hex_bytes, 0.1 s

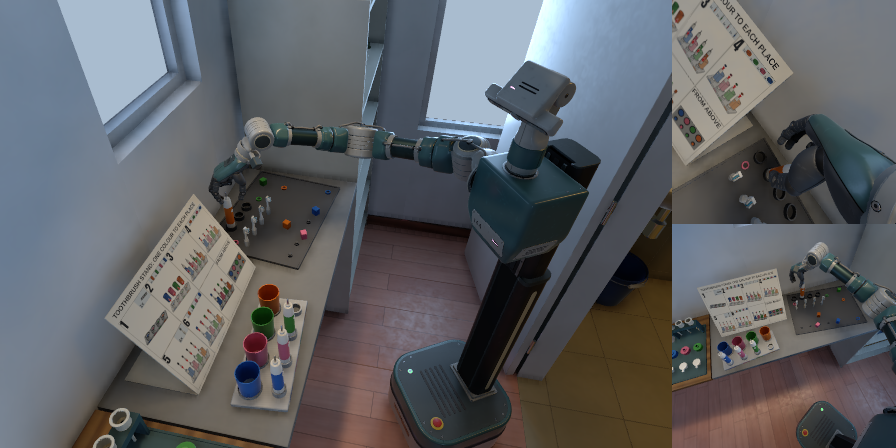R -295 812 1024, 1 100 0, -98 1 -20, 41, tips 15 19 125, 24 75 126, 7 75 125, -10 40 66, -21 39 60. Base. Camera 1002, 2 66 75, 100 -2 0

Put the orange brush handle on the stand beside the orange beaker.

7448398057FC80681C928800800800800800800800800800800800800800800800800800800
